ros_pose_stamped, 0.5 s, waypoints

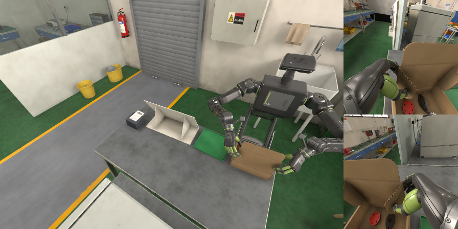R 608 -147 981, 6 70 -71, 100 -8 0, 45, tips 16 15 124, 21 75 125, 4 75 125, -12 76 121, -28 76 109. L 603 48 979, 8 -70 -71, -99 -11 -1, 44, tips 16 -16 124, 24 -75 125, 6 -75 125, -10 -40 66, -21 -39 60. Base. Camera 1277 -226 1825, -63 -37 -69, -48 88 -3
right_pose: {position: {x: 0.6083, y: -0.1469, z: 0.9815}, orientation: {x: -0.679, y: -0.626, z: -0.282, w: 0.258}}
right_gripper: {position: 0.0450}
right_thumb: {thumb_x: 0.0158, thumb_y: 0.0153, thumb_z: 0.1245}
right_index: {index_x: 0.0206, index_y: 0.0753, index_z: 0.1254}
right_middle: {middle_x: 0.0043, middle_y: 0.0754, middle_z: 0.1252}
right_ring: {ring_x: -0.0125, ring_y: 0.0757, ring_z: 0.1215}
right_little: {little_x: -0.0279, little_y: 0.0763, little_z: 0.1088}
left_pose: {position: {x: 0.6029, y: 0.0480, z: 0.9787}, orientation: {x: 0.690, y: -0.616, z: 0.285, w: 0.251}}
left_gripper: {position: 0.0438}
left_thumb: {thumb_x: 0.0158, thumb_y: -0.0164, thumb_z: 0.1244}
left_index: {index_x: 0.0238, index_y: -0.0750, index_z: 0.1254}
left_middle: {middle_x: 0.0064, middle_y: -0.0753, middle_z: 0.1253}
left_ring: {ring_x: -0.0098, ring_y: -0.0399, ring_z: 0.0657}
left_little: {little_x: -0.0210, little_y: -0.0387, little_z: 0.0598}
base: {forward: 0.0000, left: 0.0000, turn_left: 0.000}

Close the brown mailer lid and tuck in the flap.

right_pose: {position: {x: 0.6091, y: -0.1370, z: 0.9796}, orientation: {x: -0.666, y: -0.640, z: -0.276, w: 0.266}}
right_gripper: {position: 0.0371}
right_thumb: {thumb_x: 0.0149, thumb_y: 0.0147, thumb_z: 0.1245}
right_index: {index_x: 0.0205, index_y: 0.0656, index_z: 0.1254}
right_middle: {middle_x: 0.0043, middle_y: 0.0658, middle_z: 0.1252}
right_ring: {ring_x: -0.0125, ring_y: 0.0661, ring_z: 0.1215}
right_little: {little_x: -0.0279, little_y: 0.0649, little_z: 0.1088}
left_pose: {position: {x: 0.6047, y: 0.0389, z: 0.9778}, orientation: {x: 0.678, y: -0.630, z: 0.279, w: 0.257}}
left_gripper: {position: 0.0349}
left_thumb: {thumb_x: 0.0152, thumb_y: -0.0163, thumb_z: 0.1244}
left_index: {index_x: 0.0238, index_y: -0.0654, index_z: 0.1254}
left_middle: {middle_x: 0.0064, middle_y: -0.0657, middle_z: 0.1253}
left_ring: {ring_x: -0.0098, ring_y: -0.0400, ring_z: 0.0657}
left_little: {little_x: -0.0208, little_y: -0.0386, little_z: 0.0599}
